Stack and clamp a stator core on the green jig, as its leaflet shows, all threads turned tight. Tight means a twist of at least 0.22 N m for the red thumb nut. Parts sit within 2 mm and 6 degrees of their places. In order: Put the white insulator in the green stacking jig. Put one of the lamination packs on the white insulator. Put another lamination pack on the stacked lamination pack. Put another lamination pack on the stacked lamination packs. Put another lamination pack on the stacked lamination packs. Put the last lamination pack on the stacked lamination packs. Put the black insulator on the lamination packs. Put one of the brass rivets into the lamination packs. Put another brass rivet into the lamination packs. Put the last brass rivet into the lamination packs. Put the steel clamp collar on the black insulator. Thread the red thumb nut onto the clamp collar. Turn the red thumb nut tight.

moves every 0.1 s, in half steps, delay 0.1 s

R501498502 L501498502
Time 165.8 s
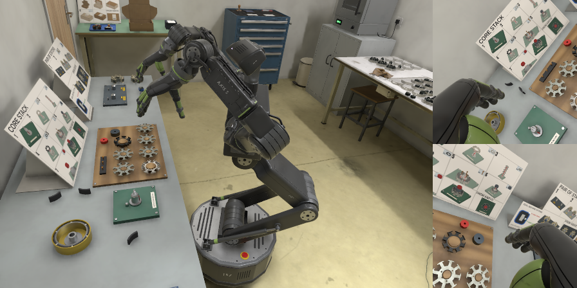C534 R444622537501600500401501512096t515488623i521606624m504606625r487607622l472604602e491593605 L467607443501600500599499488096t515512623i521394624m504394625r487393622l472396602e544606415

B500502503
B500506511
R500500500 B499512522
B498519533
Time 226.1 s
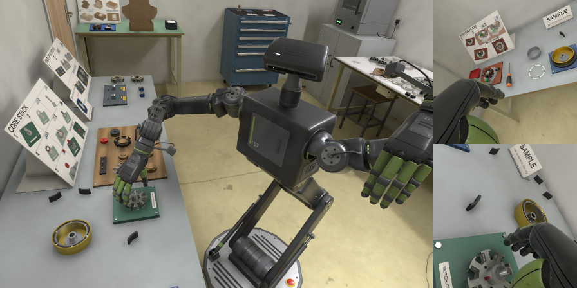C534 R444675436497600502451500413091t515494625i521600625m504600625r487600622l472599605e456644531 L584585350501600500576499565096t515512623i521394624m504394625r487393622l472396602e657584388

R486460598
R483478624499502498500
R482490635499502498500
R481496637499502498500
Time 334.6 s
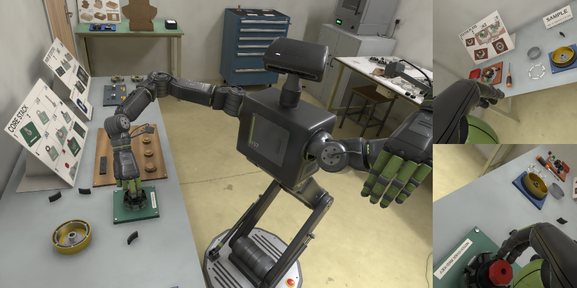C534 R444676433501600501557500418041t515519625i524575625m506575625r490540566l479539559e451620518 L584585350501600500576499565096t515512623i521394624m504394625r487393622l472396602e657584388

R500500500500386500500e496510389
R500500500500384500500
R501498502500400500500
R501498502502428501500e512498428
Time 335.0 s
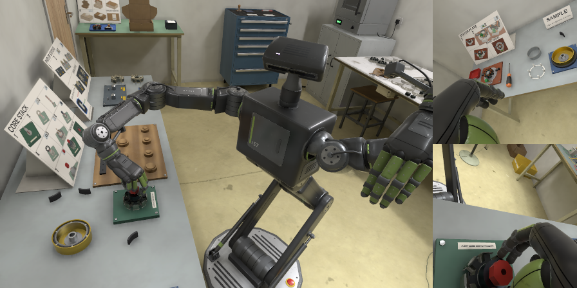C534 R444676433502600499599498487041t515519625i524575625m506575625r490540566l479539559e451623496 L584585350501600500576499565096t515512623i521394624m504394625r487393622l472396602e657584388

R499498502502460501500
R499500504501484502500
hold
hold
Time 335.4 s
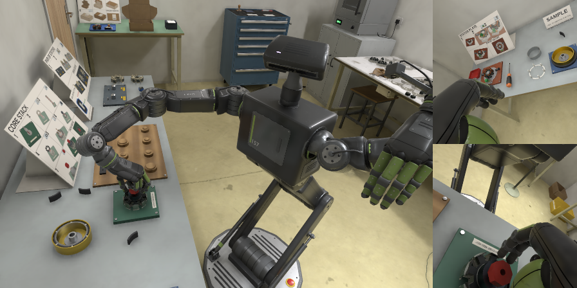C534 R444676433502600500599498513041t515519625i524575625m506575625r490540566l479539559e452622491 L584585350501600500576499565096t515512623i521394624m504394625r487393622l472396602e657583387

Rt500502500i500499500m500499500
Rt500512500i500488500m500488500
R501498502501502502500t500512500
R501498502500504500500t500512500i500488500m500488500
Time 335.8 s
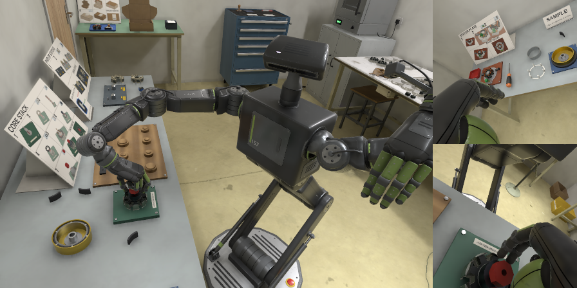C534 R444676433501600500599499513030t515524625i524569626m506569626r490540566l479539559e452622491 L584585350501600500576499565096t515512623i521394624m504394625r487393622l472396602e657583387

R499498502500510500500t500504498i499501499m500500498
R499498502500528500500t501512496i498499498m500497497r500500498l500501498
R499500502500550500500t502518493i498495497m500493495r500500497l501500497
R501498502500578500500t502517495i499493498l501501497e489500574
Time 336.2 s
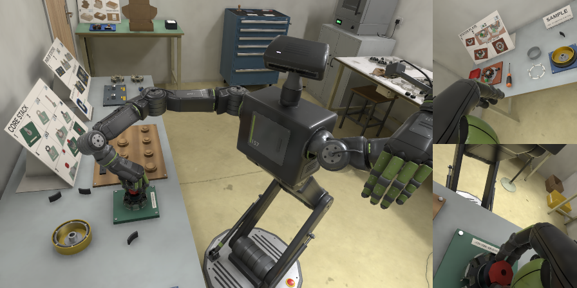C534 R444676433501600501600499491026t515527624i524568625m506568625r490540564l478539558e451623496 L584585350501600500576499565096t515512623i521394624m504394625r487393622l472396602e657583387

R501496502498600501500t502517495i499491498m500490497r500500497l501501497
R501496502498612501500t501515496i499492498m500491497r500500497e500488613
R501496502498612501500t501517495i499491498m500490497l500500498
R501496502498602501500r500500497l500500498
